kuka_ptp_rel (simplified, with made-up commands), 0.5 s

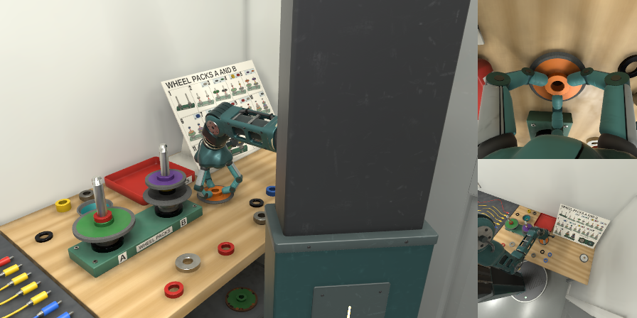R joints -43 -8 97 -18 -53 -151, 327 196 8, 0 0 -100, -93 -36 0, 34, tips 0 -26 136, 22 13 136, -21 12 136. Torso joints 837. Base. Camera -628 198 541, 91 -6 -41, -7 -100 -1

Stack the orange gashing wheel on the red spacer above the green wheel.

PTP_REL {A1 -3.30, A2 1.96, A3 16.47, A4 0.74, A5 -18.57, A6 -2.70}
GRIP(19.0)
SET_thumb({thumb_x 0.0, thumb_y 3.0, thumb_z -1.4})
SET_index({index_x -4.0, index_y -2.5, index_z -2.8})
SET_middle({middle_x 2.5, middle_y -2.0, middle_z -1.5})
